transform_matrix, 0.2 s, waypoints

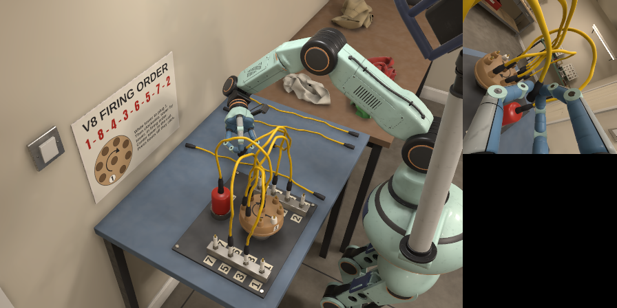R 441 201 1057, -55 83 -14, 71 54 45, 7, tips 0 -20 146, 5 4 143, -7 5 140. Base. Camera -1 1006 1904, 37 -63 -69, -86 -52 1
matrix: -0.451 0.706 -0.546 0.441 -0.150 0.542 0.827 0.201 0.880 0.455 -0.139 1.057; gripper: 0.007; thumb: 0.000 -0.020 0.146; index: 0.005 0.004 0.143; middle: -0.007 0.005 0.140
base: 0.000 0.000 0.000

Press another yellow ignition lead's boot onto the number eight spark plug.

matrix: -0.416 0.761 -0.497 0.433 -0.117 0.497 0.860 0.172 0.902 0.416 -0.118 1.070; gripper: 0.004; thumb: 0.001 0.005 0.132; index: -0.010 -0.020 0.124; middle: -0.003 -0.001 0.137
